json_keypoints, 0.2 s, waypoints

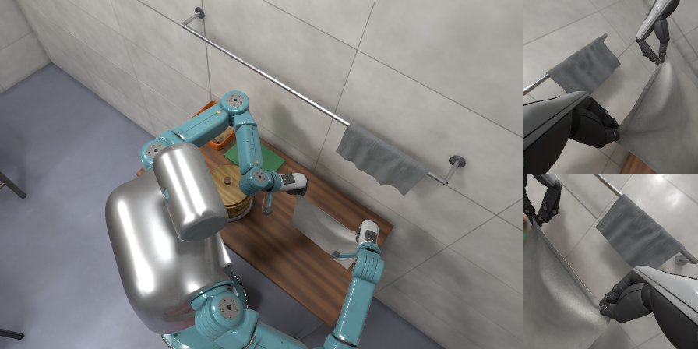R 553 -179 296, 23 20 -95, 72 62 31, 0, tips 15 41 125, 23 48 125, 4 48 126. L 447 34 297, 37 -3 -93, -92 8 -38, 0, tips 13 -43 124, 22 -49 125, 3 -47 126. Base. Camera 36 -387 1372, 26 43 -87, 90 -42 6
{"right": {"points": [526.0, -203.1, 410.4, 546.3, -184.9, 293.1, 560.7, -172.4, 299.2], "thumb": [15.3, 40.9, 124.5], "index": [22.6, 48.0, 124.9], "middle": [3.7, 47.5, 126.2]}, "left": {"points": [402.3, 37.8, 408.0, 438.1, 34.7, 293.0, 456.5, 33.1, 300.6], "thumb": [12.9, -42.6, 123.8], "index": [21.7, -49.0, 125.2], "middle": [3.4, -46.9, 125.8]}, "base": [0.0, 0.0, 0.000]}

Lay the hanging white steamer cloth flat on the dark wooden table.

{"right": {"points": [530.4, -199.9, 404.3, 551.4, -182.0, 287.1, 565.8, -169.5, 293.3], "thumb": [17.4, 61.7, 116.4], "index": [19.0, 33.8, 118.8], "middle": [5.0, 40.3, 121.4]}, "left": {"points": [406.2, 41.4, 402.9, 442.0, 38.2, 287.9, 461.0, 36.4, 295.7], "thumb": [17.7, -61.1, 116.1], "index": [19.3, -34.5, 118.6], "middle": [4.8, -40.1, 122.2]}, "base": [-0.1, 0.2, 0.000]}
